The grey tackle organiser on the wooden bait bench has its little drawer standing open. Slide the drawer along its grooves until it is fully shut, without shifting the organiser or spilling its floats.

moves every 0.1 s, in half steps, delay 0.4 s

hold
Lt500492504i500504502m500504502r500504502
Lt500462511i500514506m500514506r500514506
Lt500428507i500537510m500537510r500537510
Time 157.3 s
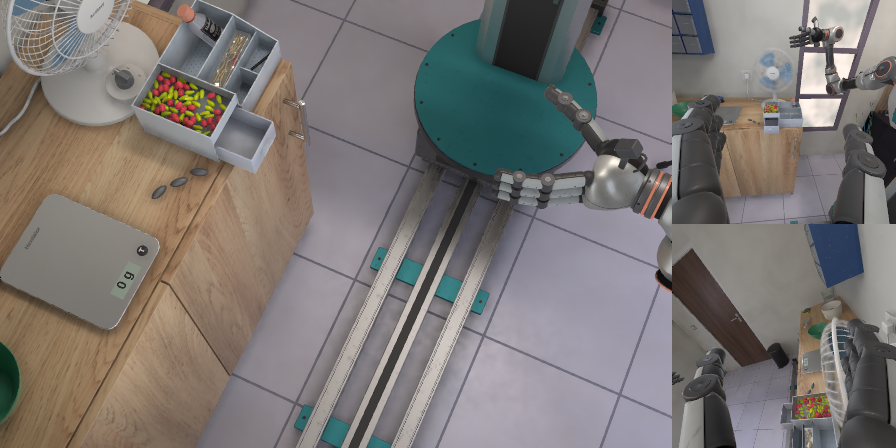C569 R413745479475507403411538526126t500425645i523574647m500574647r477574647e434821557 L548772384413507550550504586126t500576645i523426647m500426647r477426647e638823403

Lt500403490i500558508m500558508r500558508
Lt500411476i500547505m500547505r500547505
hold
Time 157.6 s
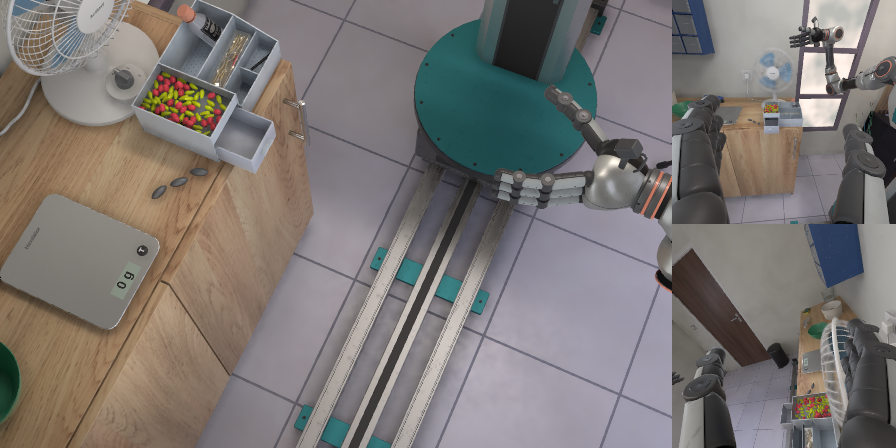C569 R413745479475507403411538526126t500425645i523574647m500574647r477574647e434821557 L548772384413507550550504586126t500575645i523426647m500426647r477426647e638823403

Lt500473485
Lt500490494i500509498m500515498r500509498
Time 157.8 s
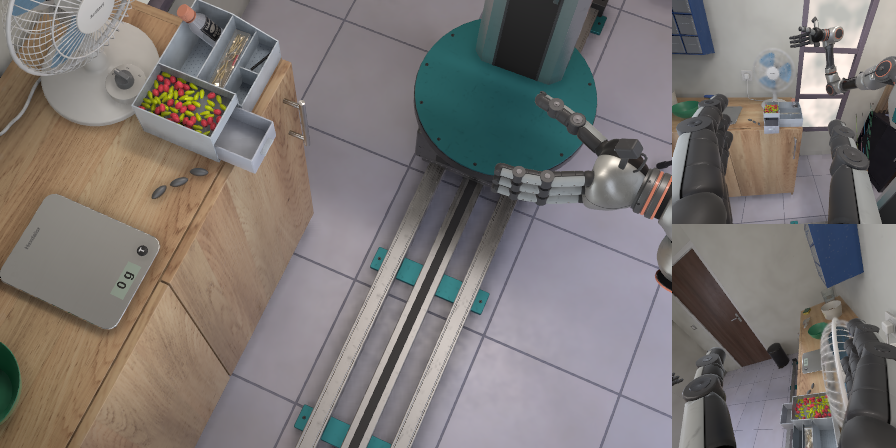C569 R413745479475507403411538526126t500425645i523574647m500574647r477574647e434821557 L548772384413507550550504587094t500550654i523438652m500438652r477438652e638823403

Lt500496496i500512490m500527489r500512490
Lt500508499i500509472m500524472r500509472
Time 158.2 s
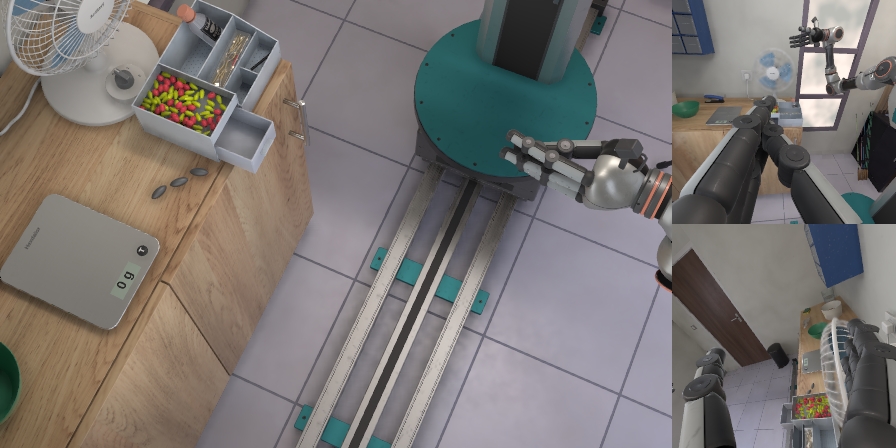C569 R413745479475507403411538526126t500425645i523574647m500574647r477574647e434821557 L548772384413507550550504586000t500480644i523483657m500469658r477483657e638823403

Lt500519503i500491480m500515465r500491480
Lt500510501m500507480
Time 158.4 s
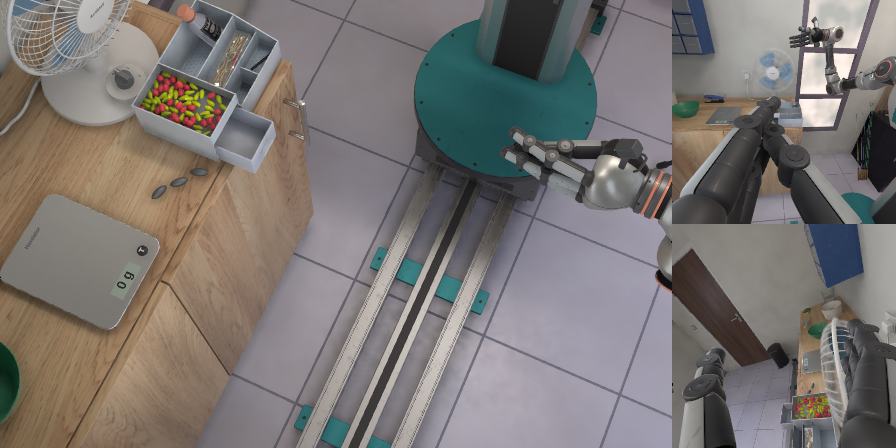C569 R413745479475507403411538526126t500425645i523574647m500574647r477574647e434821557 L548772384413507550550504586000t500482645i523491655m500472657r477491655e638823403

Lt500506500i500495497r500495497
Li500497497m500499498r500497497
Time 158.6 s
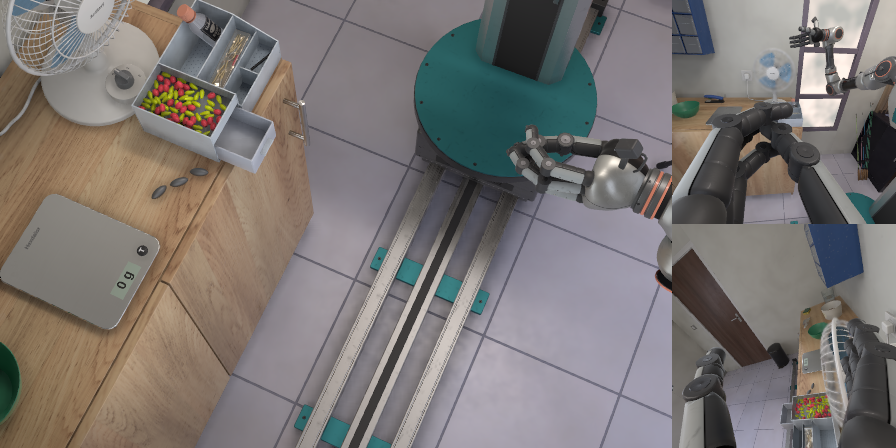C569 R413745479475507403411538526126t500425645i523574647m500574647r477574647e434821557 L548772384413507550550504586000t500482641i523499632m500472645r477499632e638823403

L494508503t500501501i500498497m500500499r500498497
L483518506499498497500m500501499
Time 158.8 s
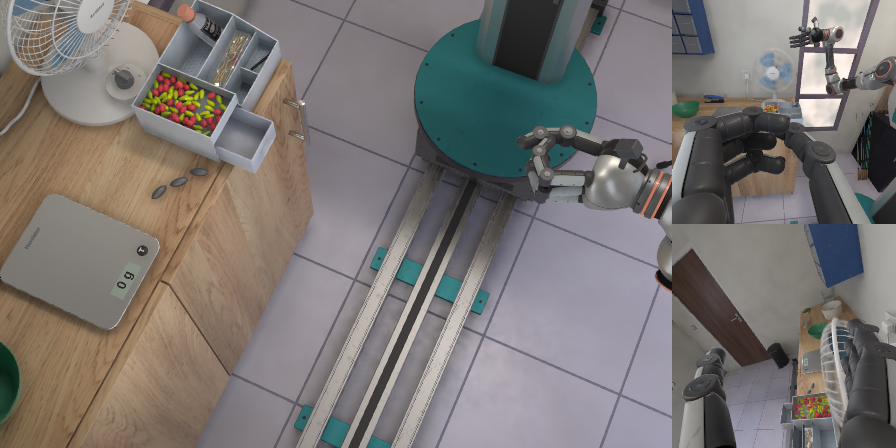C569 R413745479475507403411538526126t500425645i523574647m500574647r477574647e434821557 L548772384413507550550504587000t500496644i523494613m500488615r477494613e638823403

L468532512498496495500m500501499
L456548517498494492500
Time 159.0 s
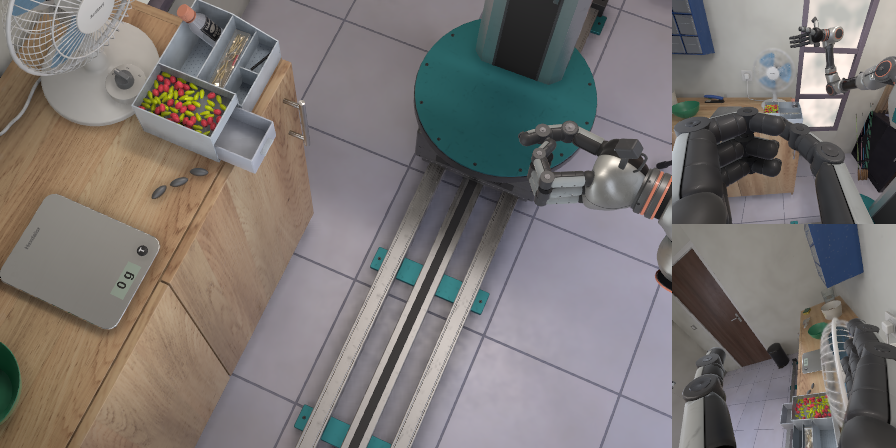C569 R413745479475507403411538526126t500425645i523574647m500574647r477574647e434821557 L548772384413507550550504587000t500500644i523491611m500487610r477491611e638823403

L445560522497492489500m500501499
L436570524498490487500t500499501m500501499
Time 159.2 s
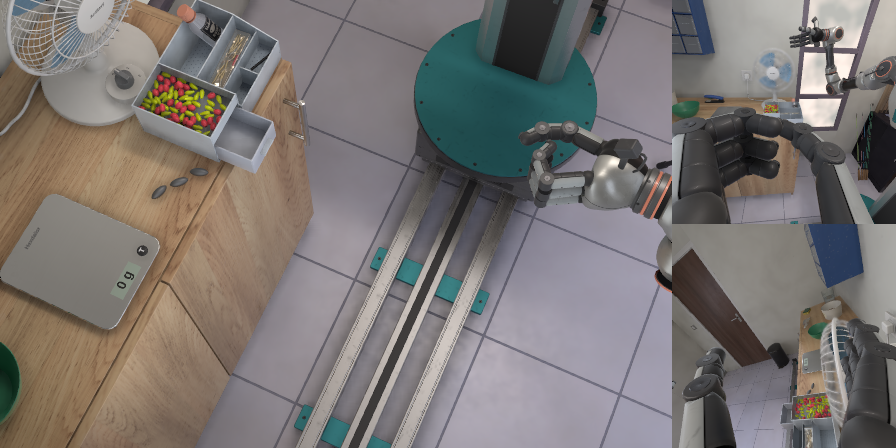C569 R413745479475507403411538526126t500425645i523574647m500574647r477574647e434821557 L548773384413507550550504587000t500501643i523489609m500487610r477489609e638824403

L432574529496490486500
L429574529496490486500
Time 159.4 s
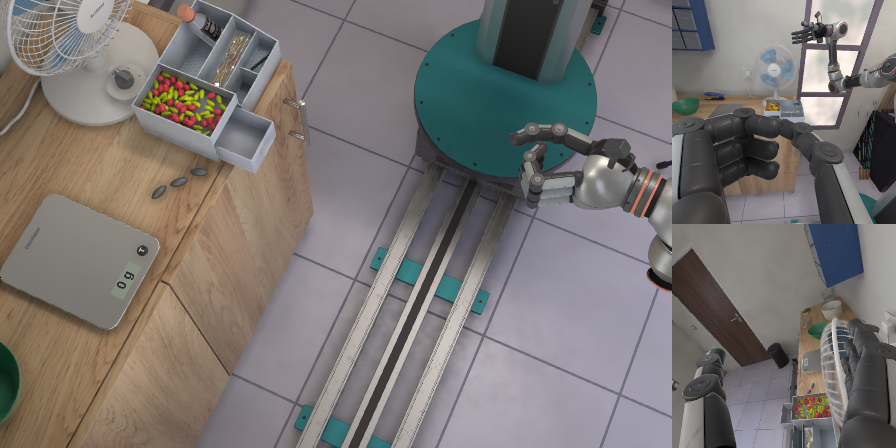C569 R413745479475507403411538526126t500425645i523574647m500574647r477574647e434821557 L544776385413509548549504587000t500501644i523489609m500487609r477489609e637825404

L429574529496488486500
L430574528496488486500
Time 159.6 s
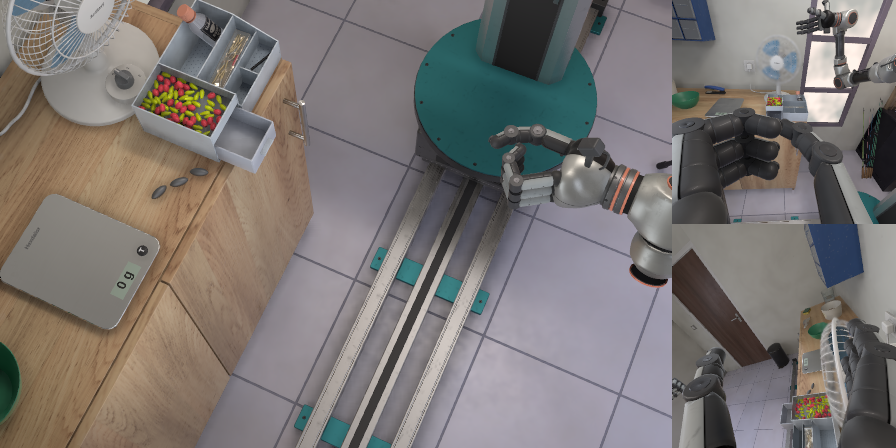C569 R413745479475507403411538526126t500425645i523574647m500574647r477574647e434821557 L538783387412513546546503589000t500501645i523489609m500488609r477489609e636827406

L429574529498490487500
L427572529498490487500
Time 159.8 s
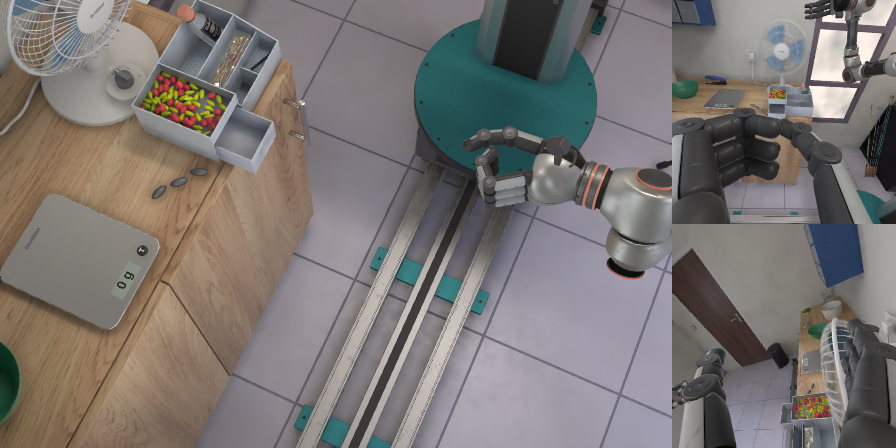C569 R413745479475507403411538526126t500425645i523574647m500574647r477574647e434821557 L531791390411518542543502590000t500500645i523489609m500488608r477489609e634830408

L426570530496488486500
L426570530496488486500
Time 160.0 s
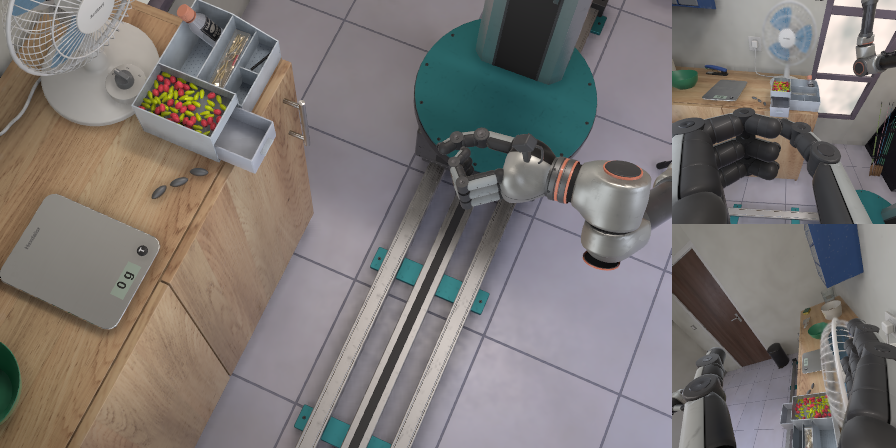C569 R413745479475507403411538526126t500425645i523574647m500574647r477574647e434821557 L523799394411523538540501592000t500500645i523489609m500488608r477489609e632833409

L426570530496488486500
L425570532496490486500e452510517
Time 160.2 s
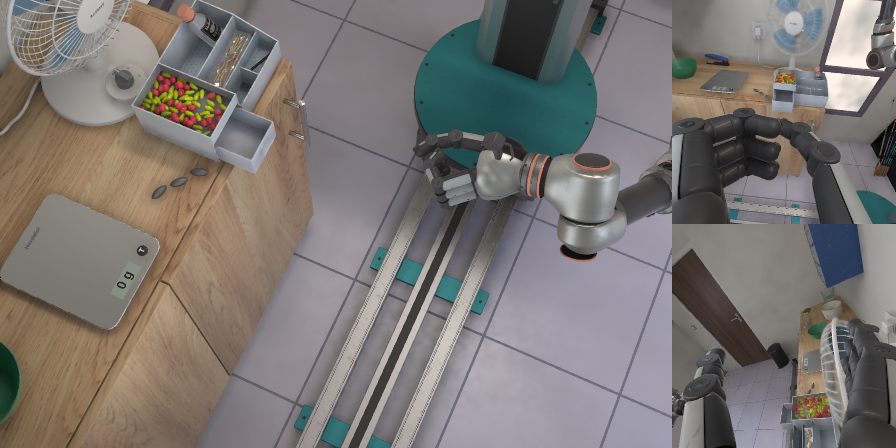C569 R413745479475507403411538526126t500425645i523574647m500574647r477574647e434821557 L515808397411528535536500593000t500500645i523489609m500488608r477489609e629835411

L425568532496490486500e446510519
L423568533496488486500e445504518
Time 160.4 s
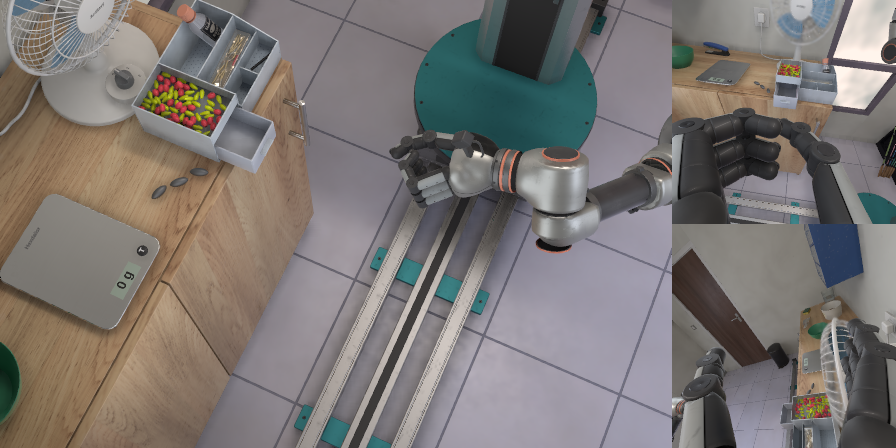C569 R413745479475507403411538526126t500425645i523574647m500574647r477574647e434821557 L507815400411532531533499594000t500500645i523489609m500488608r477489609e625836412

L425562532496488486500e445500518
L434554530495490488500
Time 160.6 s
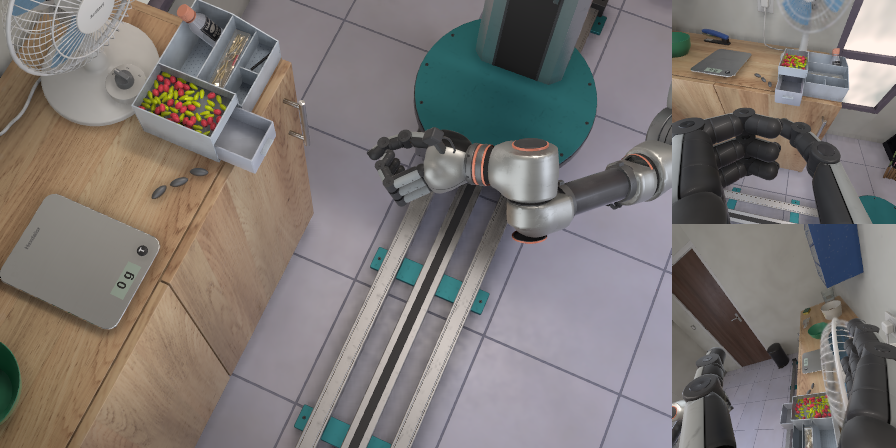C569 R413745479475507403411538526126t500425645i523574647m500574647r477574647e434821557 L499823404411537527529499596000t500500645i523489609m500488608r477489609e621837414

L443544526497492489500
L452536521498494492500
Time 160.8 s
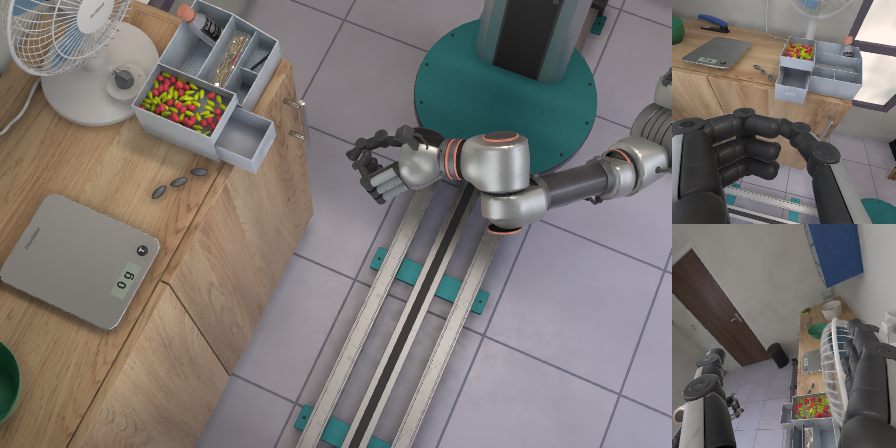C569 R413745479475507403411538526126t500425645i523574647m500574647r477574647e434821557 L490831407412542524526499597000t500500645i523489609m500488608r477489609e615838416

L465526515498494495500
L476518510
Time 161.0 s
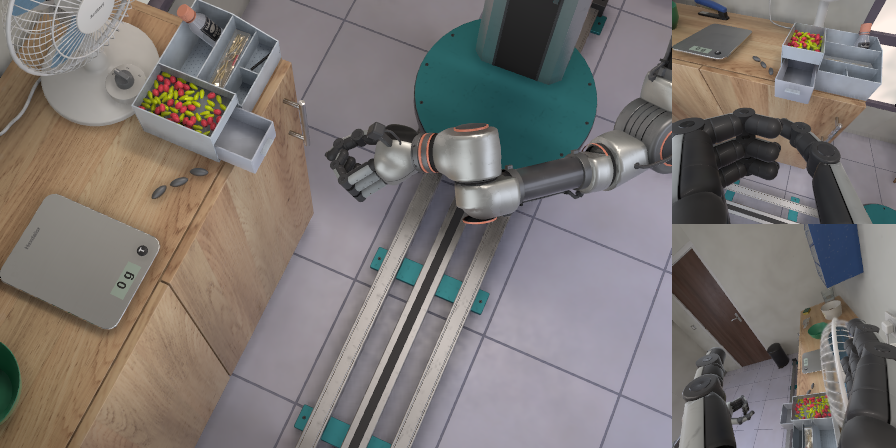C569 R413745479475507403411538526126t500425645i523574647m500574647r477574647e434821557 L482838411414546520522499598000t500500645i523489609m500489608r477489609e609838418

L487508507499498497500
hold
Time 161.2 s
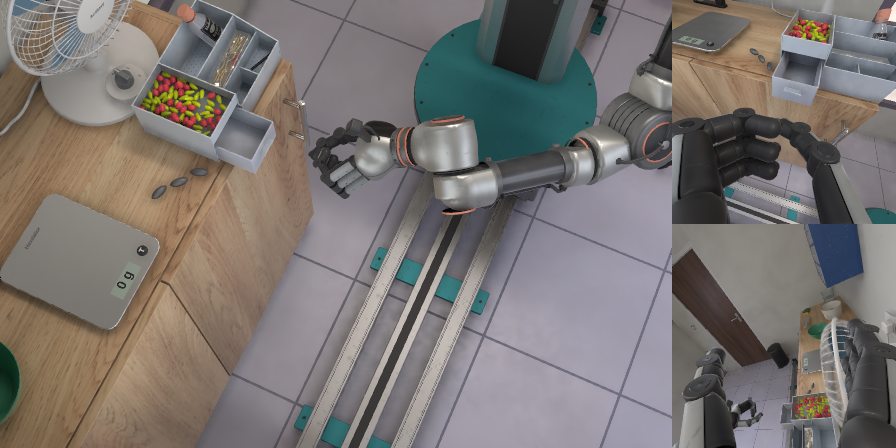C569 R413745479475507403411538526126t500425645i523574647m500574647r477574647e434821557 L476843414415550517519500598000t500500645i523489609m500489608r477489609e603838420

hold
L499502502
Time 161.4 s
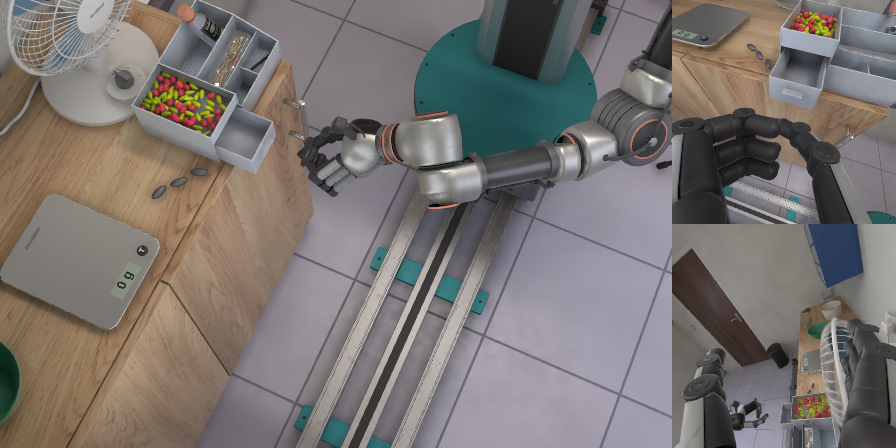C569 R413745479475507403411538526126t500425645i523574647m500574647r477574647e434821557 L471847416416552515517500599000t500500645i523489609m500489608r477489609e600837421

L491506504
L481510506
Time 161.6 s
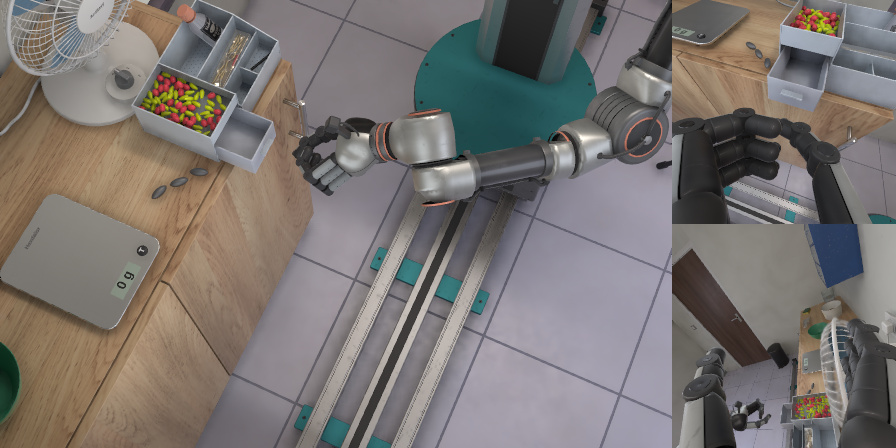C569 R413745479475507403411538526126t500425645i523574647m500574647r477574647e434821557 L470848416416553514516500599000t500500645i523489609m500489608r477489609e598837422

L472510510
L468512512500498500500
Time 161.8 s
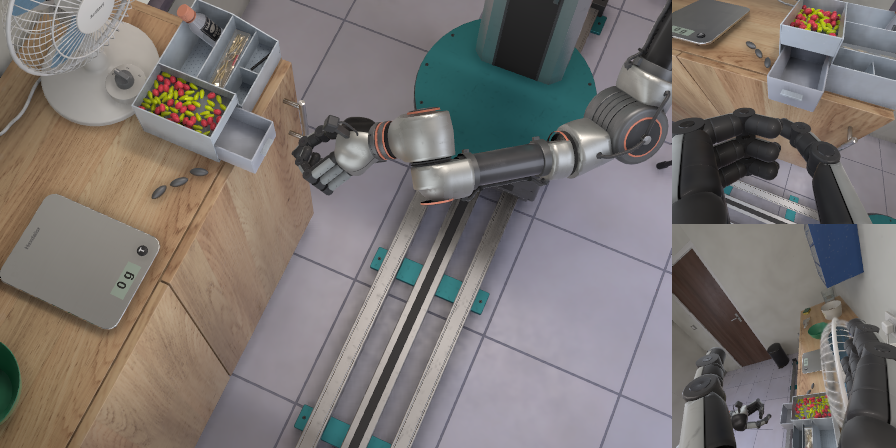C569 R413745479475507403411538526126t500425645i523574647m500574647r477574647e434821557 L470848416416553514516500599000t500500645i523489609m500489608r477489609e598837422

L467506514
L467502514
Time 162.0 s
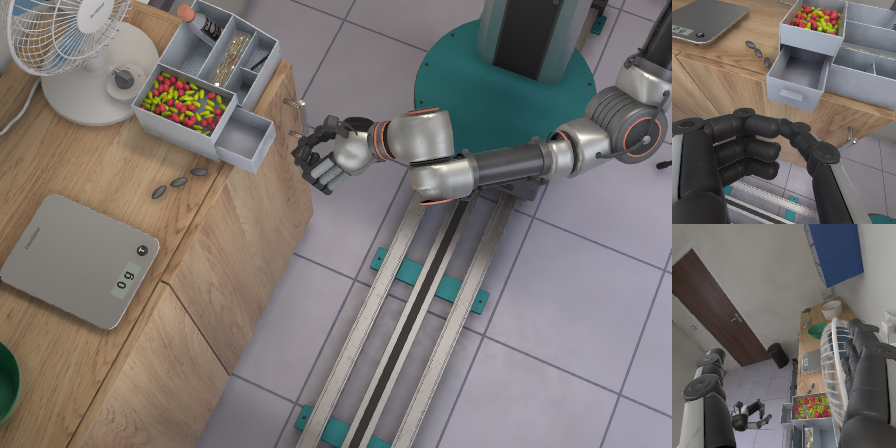C569 R413745479475507403411538526126t500425645i523574647m500574647r477574647e434821557 L469848417416553514516500599000t500500645i523489609m500489608r477489609e598837422

L466500516
L464502516
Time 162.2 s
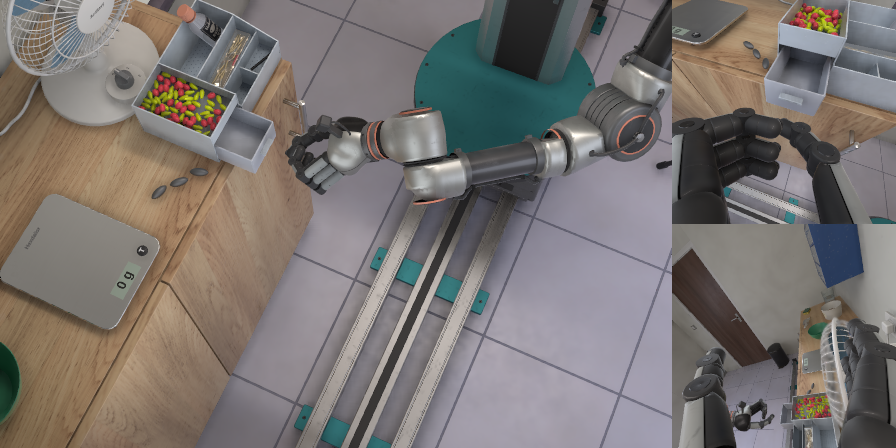C569 R413745479475507403411538526126t500425645i523574647m500574647r477574647e434821557 L466850418416553514516500599000t500500645i523489609m500489608r477489609e595837423

L464500516e465490517
L466500516e467492518
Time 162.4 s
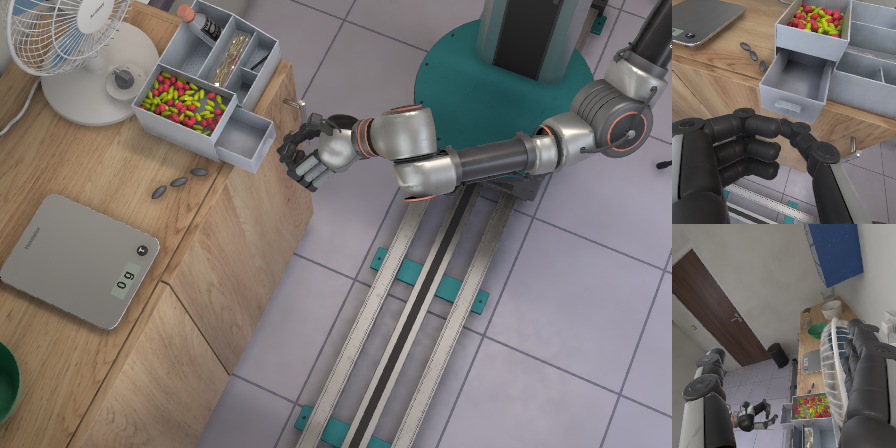C569 R413745479475507403411538526126t500425645i523574647m500574647r477574647e434821557 L462850419416553514516500599000t500500645i523489609m500489608r477489609e592836424

L469500515e471490516
L472500514
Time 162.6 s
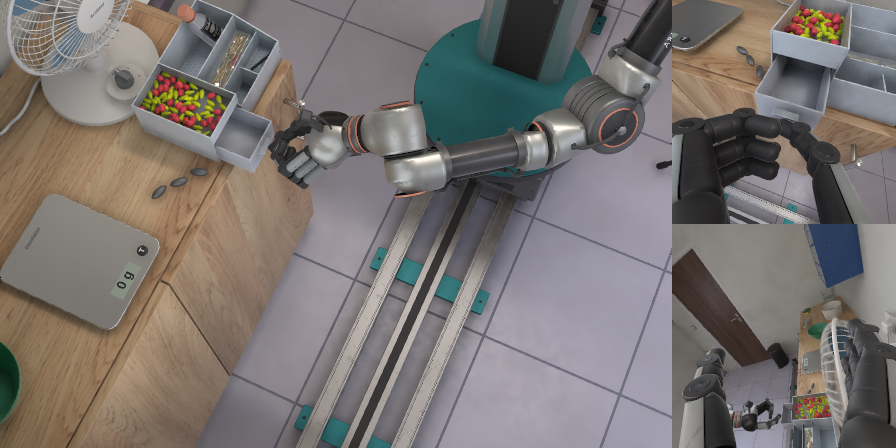C569 R413745479475507403411538526126t500425645i523574647m500574647r477574647e434821557 L459850421416553514516500599000t500500645i523489609m500489608r477489609e588835426

L475500512
L482500508
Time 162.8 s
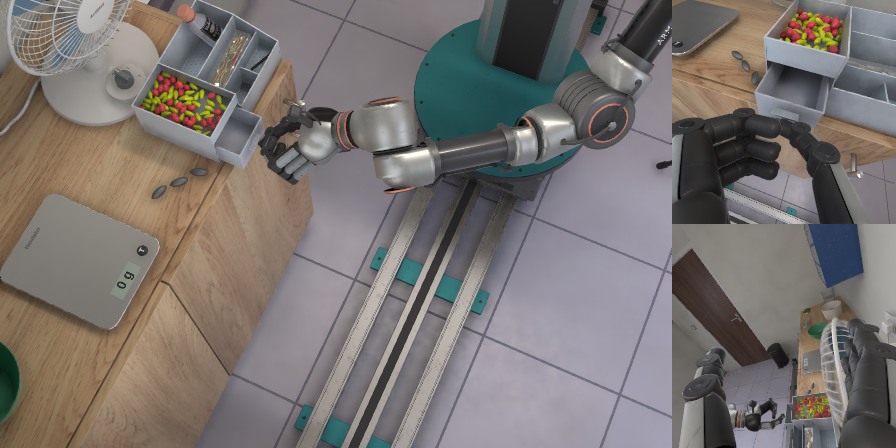C569 R413745479475507403411538526126t500425645i523574647m500574647r477574647e434821557 L455851423416553514516500599000t500500645i523489609m500489608r477489609e585833427

L485498506
L491500504
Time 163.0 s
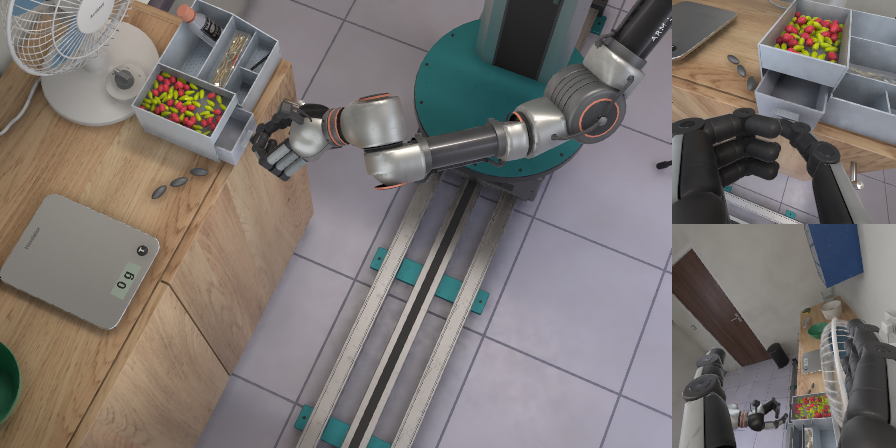C569 R413745479475507403411538526126t500425645i523574647m500574647r477574647e434821557 L451851425416553514516500599000t500500645i523489609m500489608r477489609e581832429

L494500503
L496500503
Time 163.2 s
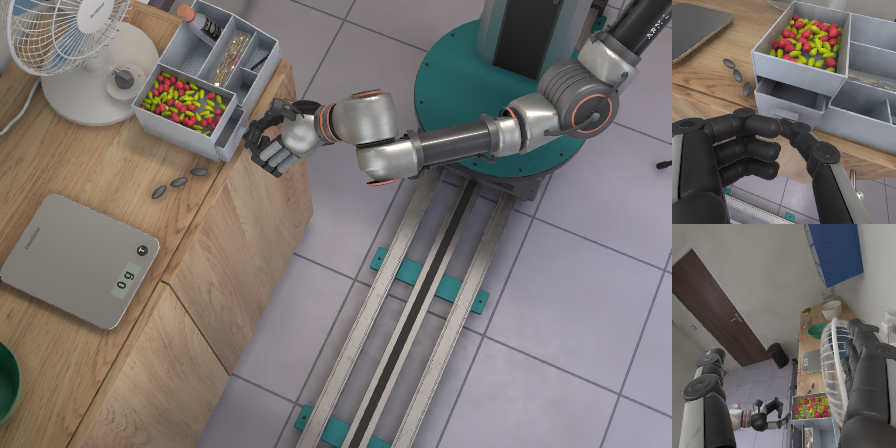C569 R413745479475507403411538526126t500425645i523574647m500574647r477574647e434821557 L448851426416553513516500599000t500500645i523489609m500489608r477489609e579831431

L496500503
hold
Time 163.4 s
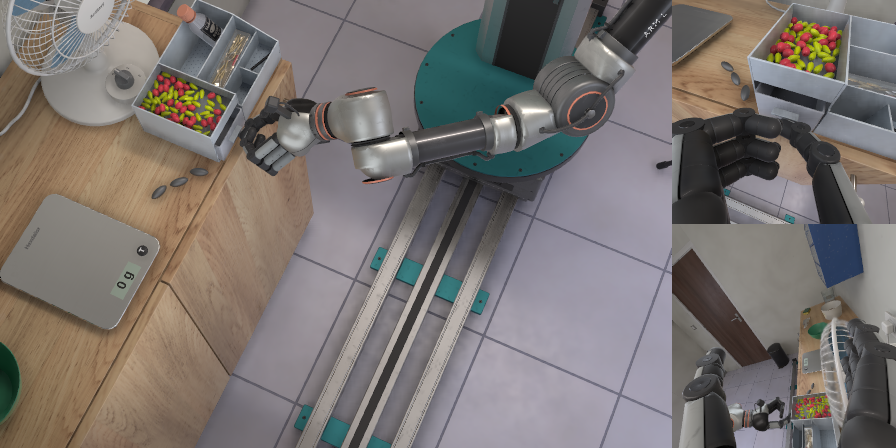C569 R413745479475507403411538526126t500425645i523574647m500574647r477574647e434821557 L447851427416553513516500599000t500500645i523489609m500489608r477489609e577830431

hold
hold
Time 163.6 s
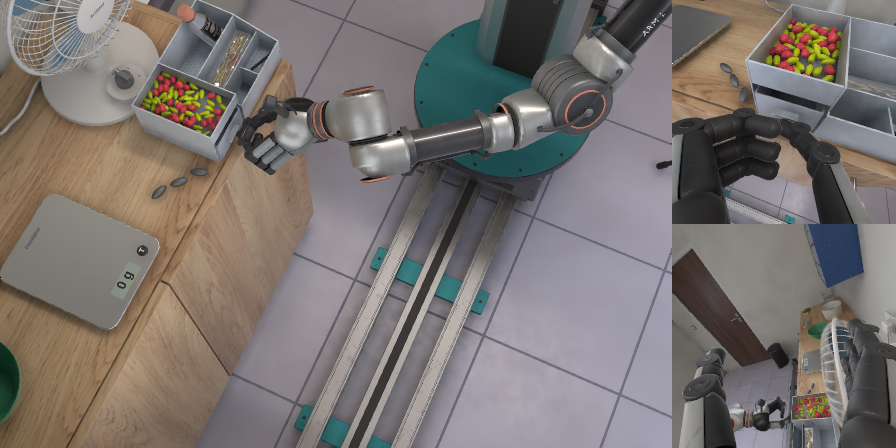C569 R413745479475507403411538526126t500425645i523574647m500574647r477574647e434821557 L446851427416553513516500599000t500500645i523489609m500489608r477489609e576830432

L497500501
L495500502
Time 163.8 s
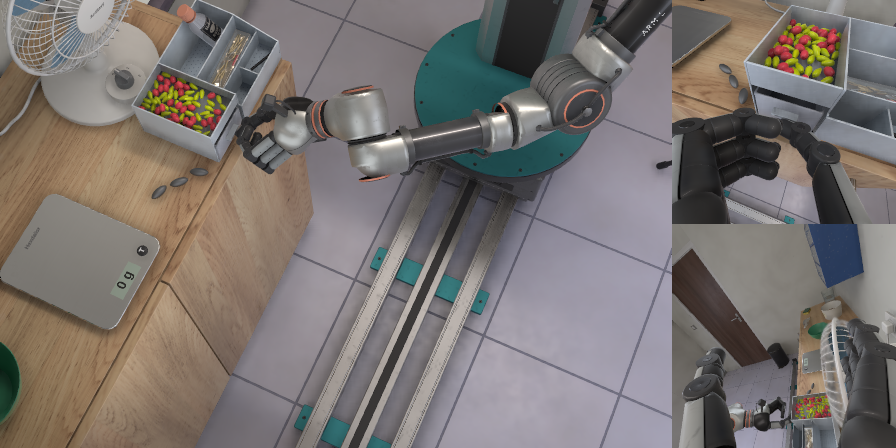C569 R413745479475507403411538526126t500425645i523574647m500574647r477574647e434821557 L446850427416553513515500599000t500500645i523489609m500489608r477489609e576830432

L494500503
L495500502
hold
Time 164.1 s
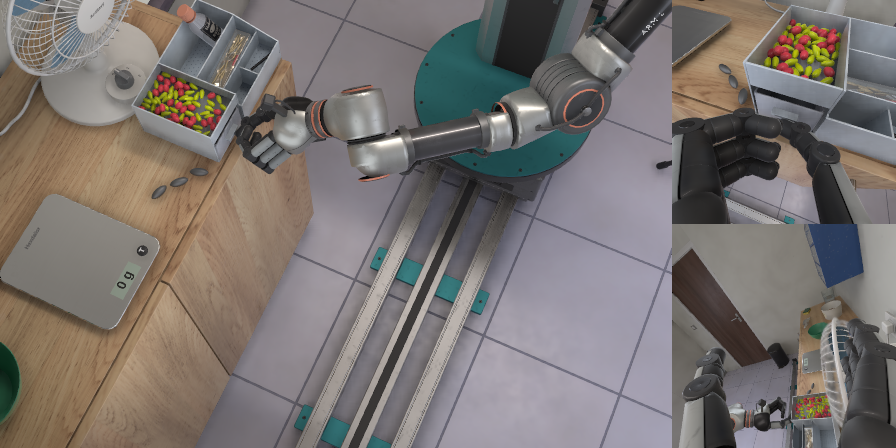C569 R413745479475507403411538526126t500425645i523574647m500574647r477574647e434821557 L445851427416553513515500599000t500500645i523489609m500489608r477489609e576830432

L497500501
hold
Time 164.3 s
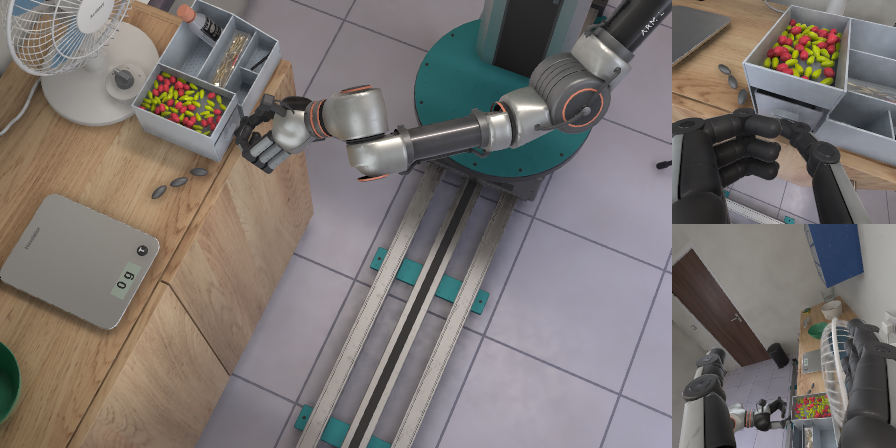C569 R413745479475507403411538526126t500425645i523574647m500574647r477574647e434821557 L445851427416553513515500599000t500500645i523489609m500489608r477489609e576829432

Lt500500499
hold
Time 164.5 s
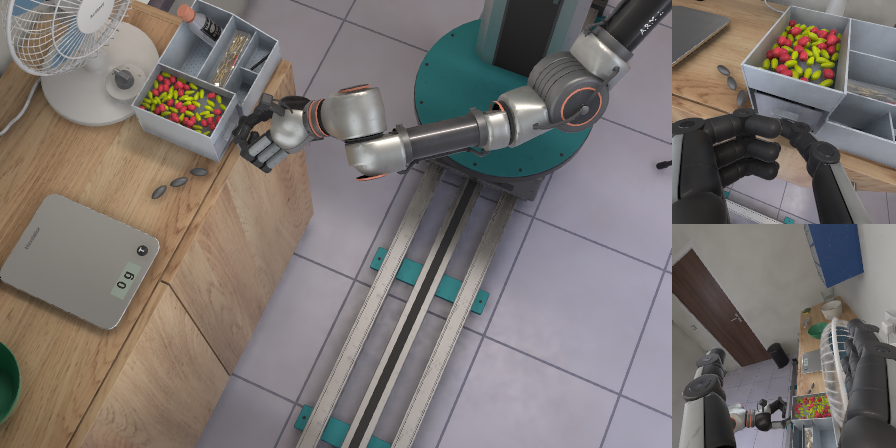C569 R413745479475507403411538526126t500425645i523574647m500574647r477574647e434821557 L444851428416553513515500599000t500500645i523489609m500489608r477489609e575829432

hold
Lt500501500
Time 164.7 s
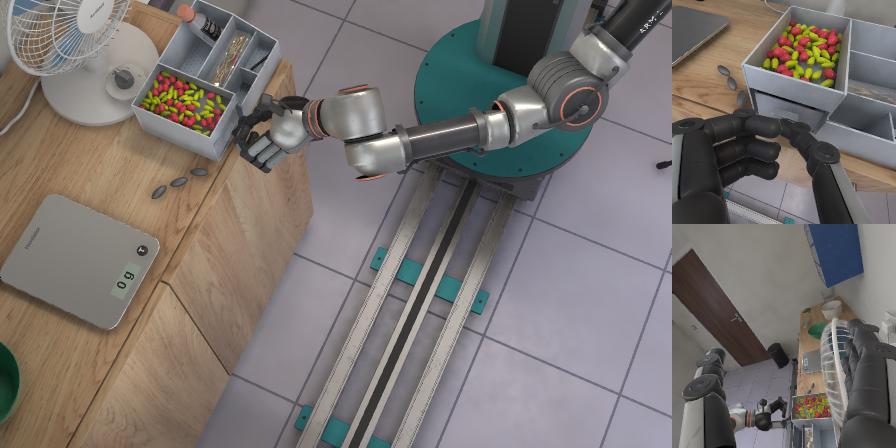C569 R413745479475507403411538526126t500425645i523574647m500574647r477574647e434821557 L444851428416553513515500599000t500500645i523489609m500489608r477489609e575829432

L505500498
L516500493
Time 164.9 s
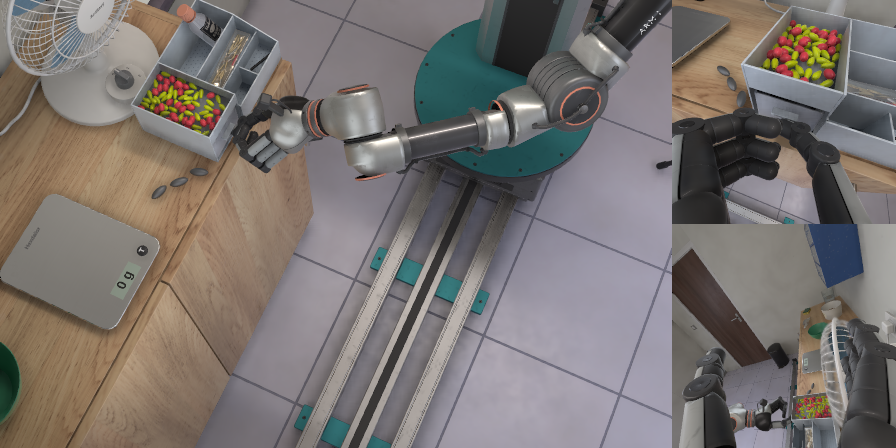C569 R413745479475507403411538526126t500425645i523574647m500574647r477574647e434821557 L444851428416553513515500599000t500500645i523489609m500489608r477489609e575829432

L534496484
L555492475
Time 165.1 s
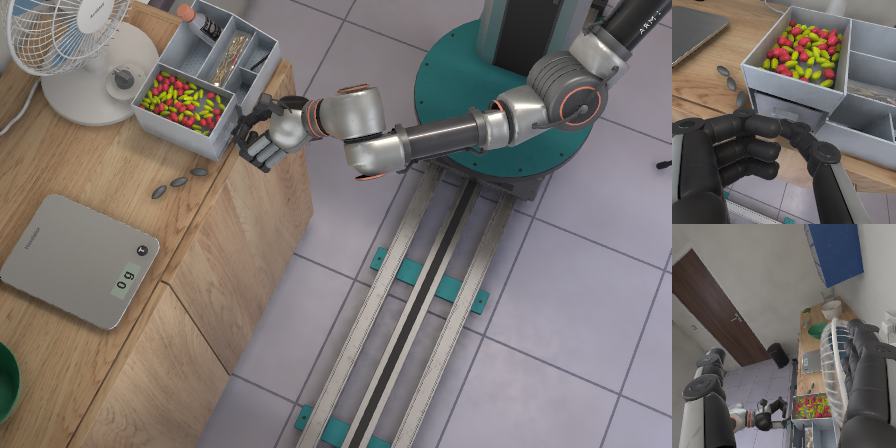C569 R413745479475507403411538526126t500425645i523574647m500574647r477574647e434821557 L444851428416553513515500599000t500499644i523489609m500489608r477489609e575829432

L570482468e561522467
L578468463e567518466
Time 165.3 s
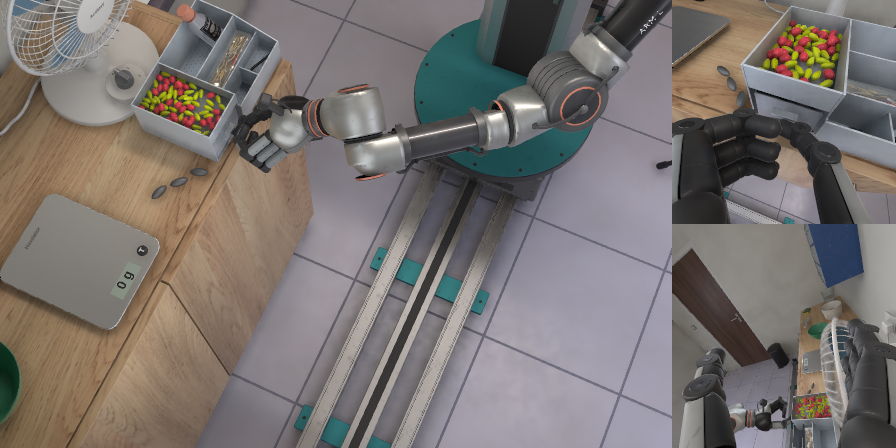C569 R413745479475507403411538526126t500425645i523574647m500574647r477574647e434821557 L444851428416553513515500599000t500500645i523489609m500489608r477489609e575829432

L573462467e560508465
L558462473e547500469
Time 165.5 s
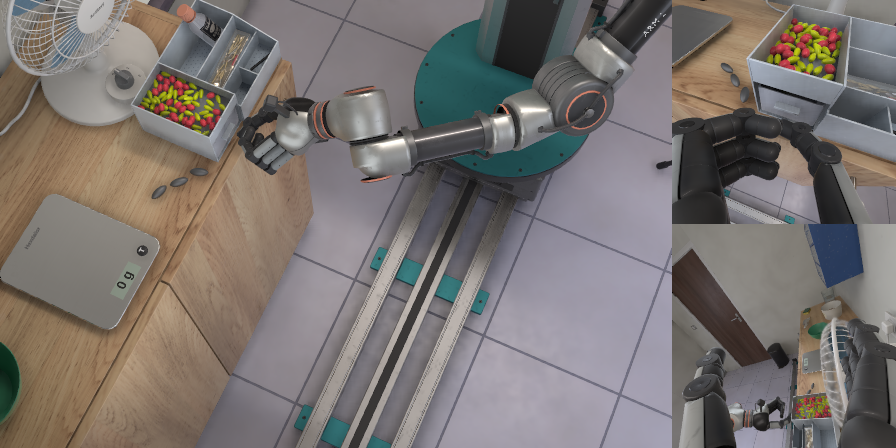C569 R413745479475507403411538526126t500425645i523574647m500574647r477574647e434821557 L448850426416553513515500599000t500500645i523489609m500489608r477489609e578830430

L541468479e530498478
L523478487
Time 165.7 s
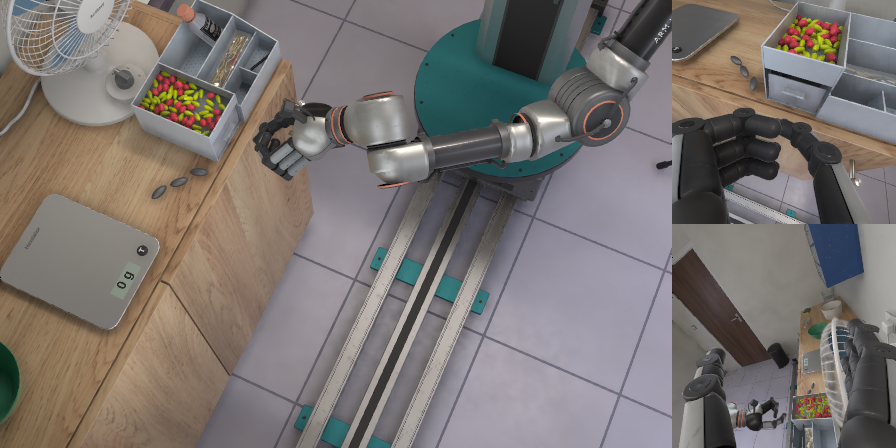C569 R413745479475507403411538525126t500425645i523574647m500574647r477574647e434821557 L455848423416553513515500599000t500500645i523489609m500489608r477489609e585833427

L510488494
hold
